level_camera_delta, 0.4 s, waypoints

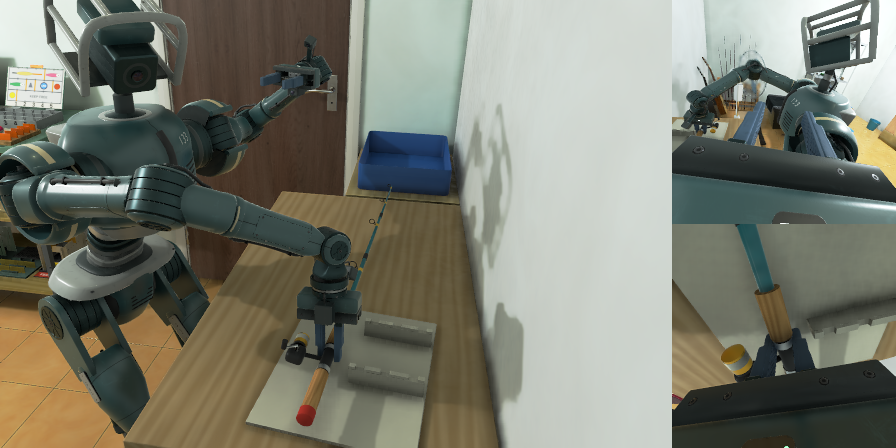R 5 644 773, 3 98 -20, 97 -7 -23, 21. L -137 246 1261, -45 0 -89, -89 -1 46, 50. Base. Camera 699, 1 44 90, 100 -3 0

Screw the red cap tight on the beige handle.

R499529501500500507479 L500500500500500500500 B500500500
